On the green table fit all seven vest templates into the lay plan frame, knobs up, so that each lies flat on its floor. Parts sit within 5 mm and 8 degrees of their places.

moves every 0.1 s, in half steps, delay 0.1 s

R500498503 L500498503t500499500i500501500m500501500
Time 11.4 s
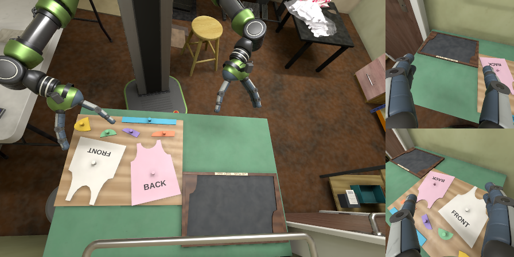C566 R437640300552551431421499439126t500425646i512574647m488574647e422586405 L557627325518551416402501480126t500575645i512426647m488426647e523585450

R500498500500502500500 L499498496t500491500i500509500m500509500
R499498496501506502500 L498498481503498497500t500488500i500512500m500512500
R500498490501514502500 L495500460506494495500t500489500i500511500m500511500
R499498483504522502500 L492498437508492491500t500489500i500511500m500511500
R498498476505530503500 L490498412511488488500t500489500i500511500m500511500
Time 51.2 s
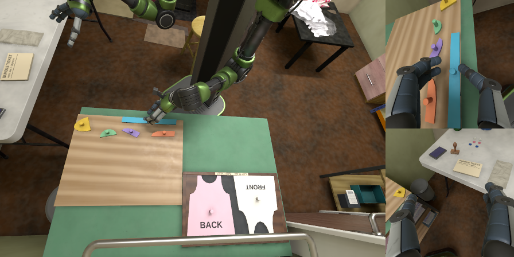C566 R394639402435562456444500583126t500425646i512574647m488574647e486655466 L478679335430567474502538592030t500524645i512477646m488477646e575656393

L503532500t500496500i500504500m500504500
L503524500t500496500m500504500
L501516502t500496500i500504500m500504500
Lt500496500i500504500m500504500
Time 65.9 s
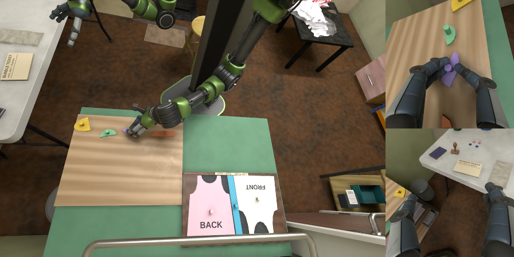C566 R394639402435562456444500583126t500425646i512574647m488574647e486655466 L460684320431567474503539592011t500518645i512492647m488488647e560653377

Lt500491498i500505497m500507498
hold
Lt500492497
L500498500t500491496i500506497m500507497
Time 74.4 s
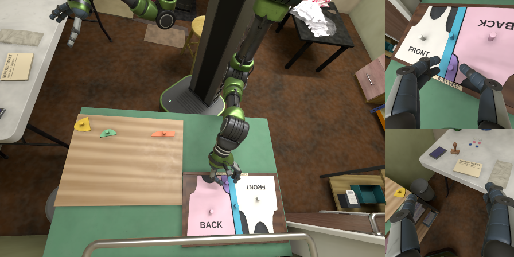C566 R394639402435562456444500583126t500425646i512574647m488574647e486655466 L556671270542572445409531471036t500527646i512474647m488474647e571655384

L388480590498496494500
L386490594
L384496593499496496500
L383498594499496496500
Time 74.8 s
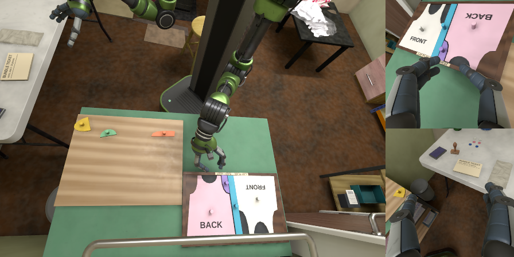C566 R394639402435562456444500583126t500425646i512574647m488574647e486655466 L539668284545570445411533469036t500527646i512474647m488474647e571656388

L383500594499494496500
L383500594497496497500
L383500594497496497500
L384500593497496497500
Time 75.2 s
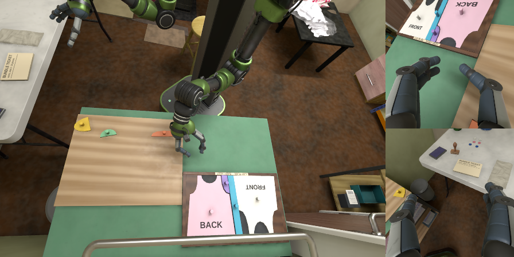C566 R394639402435562456444500583126t500425646i512574647m488574647e486655466 L521668298549569446413535466036t500527646i512474647m488474647e568655387

L386504591499496496500
L395508584499496496500
L407516576499496496500
L426526561
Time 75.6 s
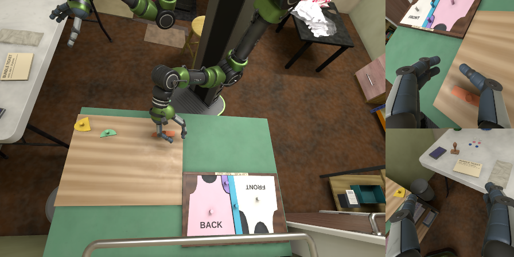C566 R394639402435562456444500583126t500425646i512574647m488574647e486655466 L501669313552566446415537463036t500527646i512474647m488474647e561654385

L443534547
L464536529500498500500
L481534515
L495524507
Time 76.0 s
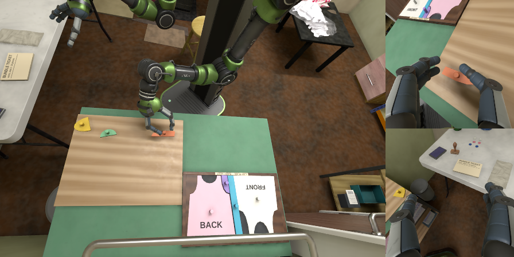C566 R394639402435562456444500583126t500425646i512574647m488574647e486655466 L494674319553566447415538462036t500527646i512474647m488474647e557654385

hold
hold
hold
hold
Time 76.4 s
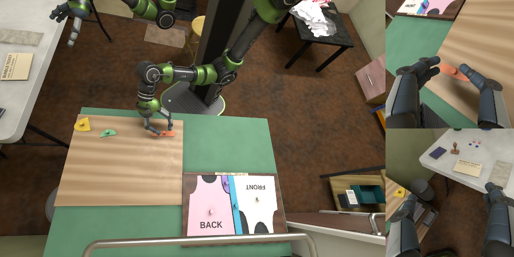C566 R394639402435562456444500583126t500425646i512574647m488574647e486655466 L494676320553566447415538462036t500527646i512474647m488474647e557654385

L502512499t500496500i500505500m500504500
L502524499t500495500m500505500
L502536499t500495500i500505500m500505500
L500538500t500495500i500505500m500505500
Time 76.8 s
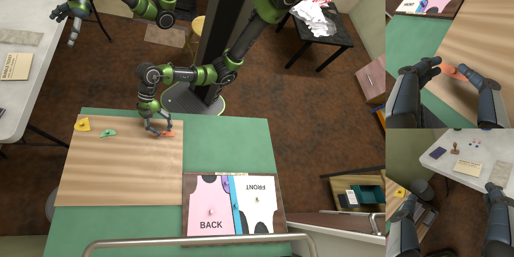C566 R394639402435562456444500583126t500425646i512574647m488574647e486655466 L494679319553566447415538462028t500523646i512478647m488478647e558654385

L500532500t500495500i500505500m500505500
L501524502t500495500i500505500m500505500
L503514500t500495500i500505500m500505500
L503510500t500495500i500505500m500505500
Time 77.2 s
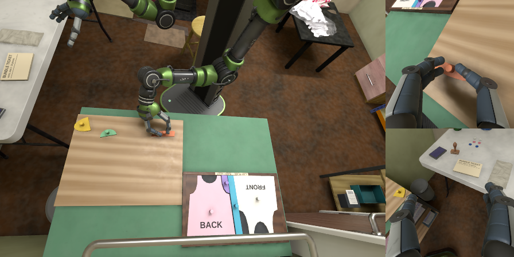C566 R394639402435562456444500583126t500425646i512574647m488574647e486655466 L493683319553566447415538462017t500517645i512483647m488483647e559654386

Lt500495500i500505500m500505500
L503504500502500499500t500495500i500505500m500505500
Lt500496500i500505500m500505500
Lt500502501i500506500m500501500
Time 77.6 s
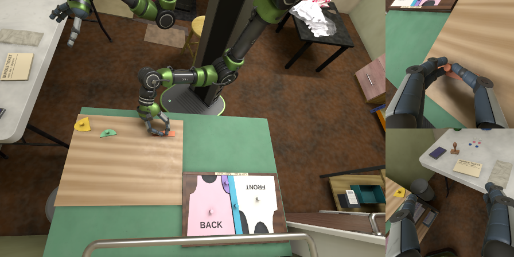C566 R394639402435562456444500583126t500425646i512574647m488574647e486655466 L493684319553566447415538462006t500511645i512489647m488487647e558654386

Li500506499
Li500506499
Lt500496498i500502498m500505498
Lt500492497i500504498m500508497
Lt500489496i500506497m500510497
Li500507497m500509497
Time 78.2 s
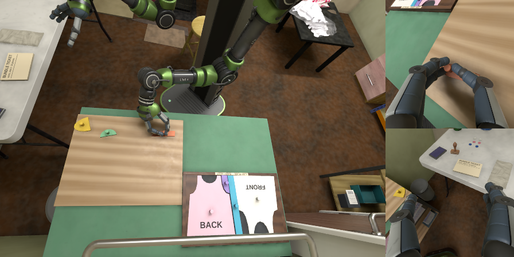C566 R394639402435562456444500583126t500425646i512574647m488574647e486655466 L493684319553566447416538462004t500511645i512491647m488488647e558654386

L503496500t500492497
L503482500
L502464499498502501500t500493497i500505498
L504442489498508504500t500495498i500503499m500507498
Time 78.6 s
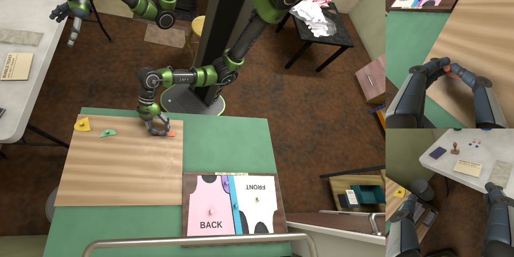C566 R394639402435562456444500583126t500425646i512574647m488574647e486655466 L494682319553566447416538463003t500510645i512492646m488488647e558654385

L507430474498516504500
L514434447498528507500m500507497
L520448424496538508500
L526464403495546507500
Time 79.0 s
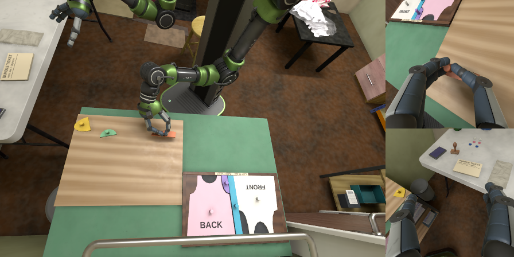C566 R394639402435562456444500583126t500425646i512574647m488574647e486655466 L494673313544567441410535473003t500510645i512492646m488488647e561654385

L532474391494548508500
L537482379492550506500
L545488372491548505500
L554490367490546503500
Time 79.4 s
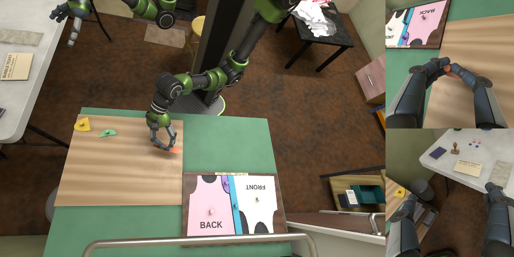C566 R394639402435562456444500583126t500425646i512574647m488574647e486655466 L499669294525567430405532496003t500510645i512492646m488488647e566655385

L561492367491540502500
L568494369492536499500
L576494372492532499500
L583494377492530496500
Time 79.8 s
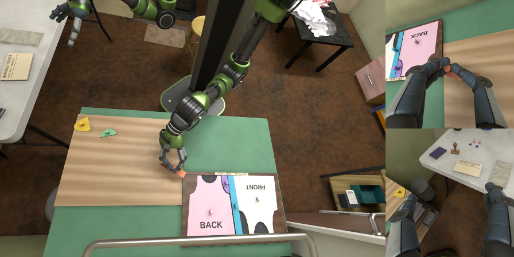C566 R394639402435562456444500583126t500425646i512574647m488574647e486655466 L508669273510564423406532515003t500510645i512492646m488488647e566655381

L592494383493528495500
L599494387493528495500
L605494395495528494500
L610494401495528491500
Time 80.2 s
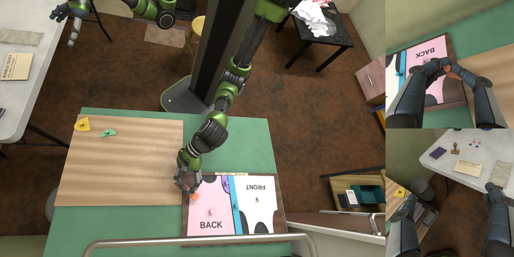C566 R394639402435562456444500583126t500425646i512574647m488574647e486655466 L522668255499561421410534528003t500510645i512492646m488488647e567653372

L618494408497530490500
L625496415500534487500
L628496423501538486500
L629496433503542485500
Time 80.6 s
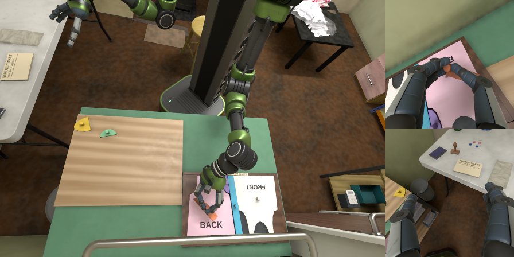C566 R394639402435562456444500583126t500425646i512574647m488574647e486655466 L541668241489561421419540543003t500510645i512492646m488488647e570650360

L627498440503546485500
L619500449509546485500t500493497i500504498m500508497
L611504458513546487500t500492497i500505498m500509497
L599508466519546492500
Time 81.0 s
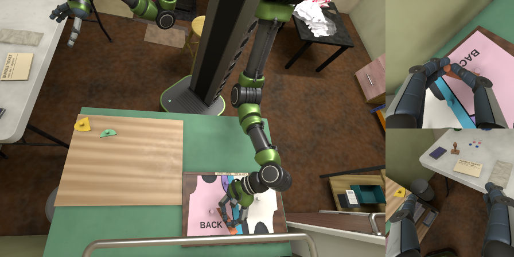C566 R394639402435562456444500583126t500425646i512574647m488574647e486655466 L559668232475565428435544562003t500510645i512492646m488488647e578643345

L591512472523544494500t500491496i500505498
L580516478524540498500
L571518483522538498500
L561522486517534499500t500493497i500504498
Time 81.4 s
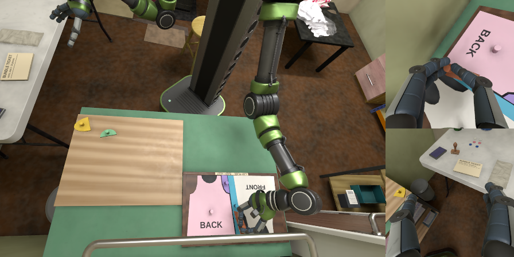C566 R394639402435562456444500583126t500425646i512574647m488574647e486655466 L573672227460574445455536582002t500510644i512492646m488488647e586632330

L549526491513528500500t500495498i500503499m500508497
L533532496507520499500t500494498i500504499
L518534500t500495498i500503499
L510528502
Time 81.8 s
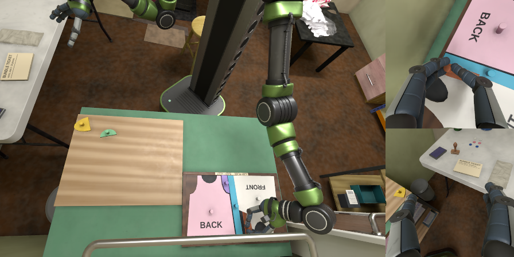C566 R394639402435562456444500583126t500425646i512574647m488574647e486655466 L578677226455576453464532588003t500510645i512492646m488488647e590622321

L504522502t500494498
L501514502
L500508503500500500500
L500504503
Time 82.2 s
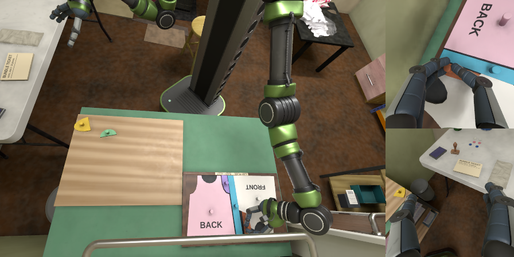C566 R394639402435562456444500583126t500425646i512574647m488574647e486655466 L579680226455576453464532588003t500510645i512492646m488488647e591621320

hold
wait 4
L498496504
hold
hold
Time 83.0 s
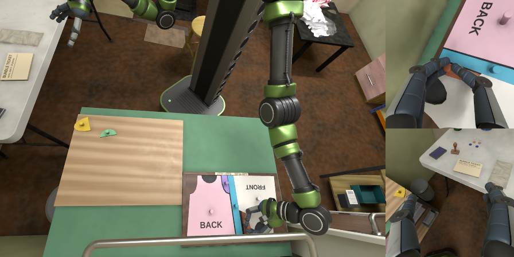C566 R394639402435562456444500583126t500425646i512574647m488574647e486655466 L579680226455576454464532588003t500510645i512492646m488488647e591621320

L498496504
hold
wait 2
L499498506497502497500
L498500507495502494500
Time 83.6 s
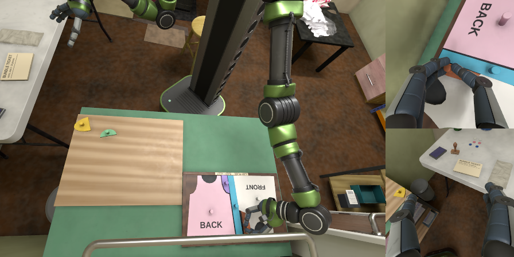C566 R394639402435562456444500583126t500425646i512574647m488574647e486655466 L578680226455576454464532588003t500510645i512492646m488488647e591621321

L496504508495502494500
L497508505496502495500
L498510504
L498510501
